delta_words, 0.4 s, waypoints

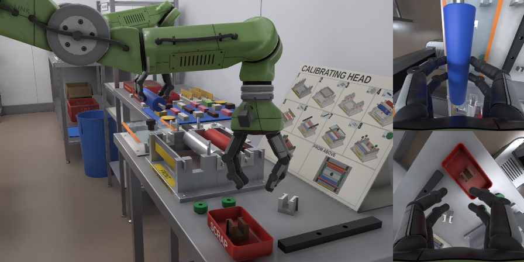R 112 292 697, 1 99 -17, -92 7 37, 40, tips 18 -28 147, 18 28 146, -18 28 147, -18 -28 147. L -143 239 1248, -20 98 -7, 91 21 37, 36, tips 19 26 146, 18 -27 146, -18 -26 146, -18 26 146. Base. Camera 381, 0 27 96, 100 0 0

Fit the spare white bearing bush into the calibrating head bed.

R right 29 down 1 away 28 tipnear 5 ccw 27 tipright 3 close 1t500499500i500500500m500500500r500499500 L up 2 close 15t499466484i499549470m499549469r499453472 B500500500
